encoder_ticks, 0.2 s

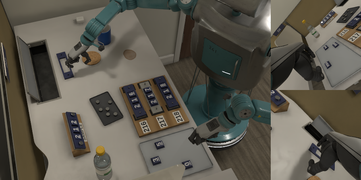R joints 70 72 -52 90 54 -66 46, 598 -517 68, 0 0 -100, 89 -46 0, 35, tips 15 12 112, 15 82 112, 6 44 74. L joints 95 49 -67 105 72 -72 24, 600 188 158, 0 0 -100, -87 49 0, 22, tips 16 -21 107, 16 -73 108, 7 -44 74. Torso joints 154. Base. Camera 1214 386 1228, -46 -40 -79, -66 75 0
2839,2868,1457,3068,2658,1302,2576,35,15,12,112,15,82,112,6,44,74,3128,2609,1289,3242,2862,1230,2324,22,16,-21,107,16,-73,108,7,-44,74,154,0,0,2048

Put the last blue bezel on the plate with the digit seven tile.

2858,2856,1462,2911,2720,1364,2427,35,15,12,112,15,82,113,6,44,74,3129,2609,1289,3242,2862,1230,2324,22,16,-21,107,16,-72,108,7,-44,73,153,0,0,2048
